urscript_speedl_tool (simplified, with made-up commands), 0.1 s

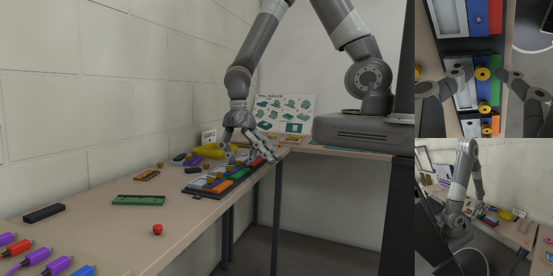R 114 233 938, 5 100 -3, 83 -6 -55, 33, tips 0 -29 175, 30 125 157, 0 27 178, -30 125 157. Base. Camera 1085, 0 17 99, 100 -1 0

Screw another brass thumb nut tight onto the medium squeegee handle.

speedl(in_tool([0.000, 0.000, 0.000, 0.00, 0.00, 0.00]), a=5)
rq_move(201)
set_thumb([0.000, 0.000, 0.000])
set_index([0.000, 0.000, 0.000])
set_middle([0.000, 0.000, 0.000])
set_ring([0.000, 0.000, 0.000])
set_base([0.000, 0.000, 0.00])
